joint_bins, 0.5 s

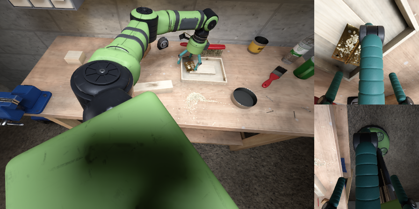R joints 121 41 -99 111 -64 93 -111, 408 -138 280, 0 0 -100, 0 -100 0, 102. L joints 77 53 -85 66 84 -90 -39, 513 417 47, -14 5 -99, -78 -62 8, 102. Torso joints 780. Camera 84 55 549, 25 40 -88, 85 -53 0

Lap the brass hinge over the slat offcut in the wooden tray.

128 128 128 128 128 128 128 255 124 131 128 131 126 134 129 255 128
